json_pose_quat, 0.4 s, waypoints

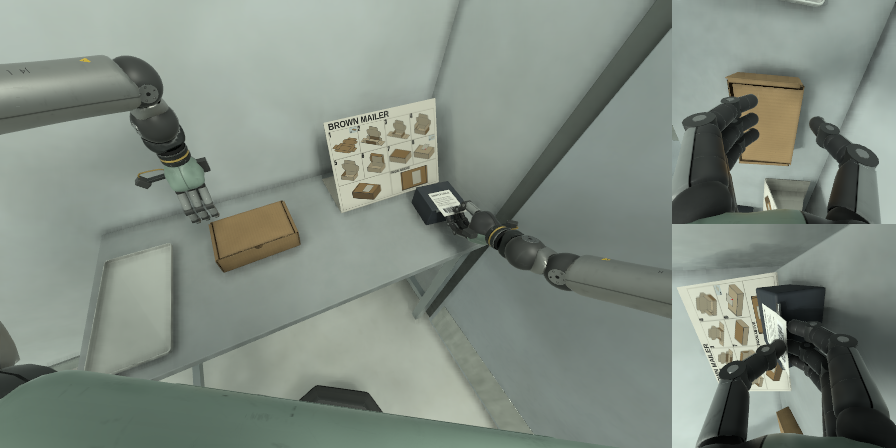R 681 -293 81, 84 34 -41, -38 -17 -91, 0, tips 0 -6 144, 23 14 147, 0 7 145, -23 13 147. L 545 406 169, -1 0 -100, 85 53 0, 59, tips 0 39 145, 23 -38 147, 0 -38 146, -23 -37 146. Base. Camera 130 9 664, 62 7 -78, 12 -99 0
{"right": {"position": [0.681, -0.293, 0.081], "rotation": [0.448, -0.700, 0.465, -0.305], "gripper": 0.000, "thumb": [0.000, -0.006, 0.144], "index": [0.023, 0.014, 0.147], "middle": [0.000, 0.007, 0.145], "ring": [-0.023, 0.013, 0.147]}, "left": {"position": [0.545, 0.406, 0.169], "rotation": [0.003, -0.487, -0.873, 0.000], "gripper": 0.059, "thumb": [0.000, 0.039, 0.145], "index": [0.023, -0.038, 0.147], "middle": [0.000, -0.038, 0.146], "ring": [-0.023, -0.037, 0.146]}, "base": [0.000, 0.000, 0.000]}

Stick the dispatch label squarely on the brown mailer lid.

{"right": {"position": [0.681, -0.293, 0.084], "rotation": [0.447, -0.701, 0.465, -0.304], "thumb": [0.000, 0.010, 0.135], "middle": [0.000, -0.008, 0.137]}, "left": {"position": [0.548, 0.404, 0.169], "gripper": 0.060, "thumb": [0.000, 0.040, 0.145], "ring": [-0.023, -0.038, 0.146]}}
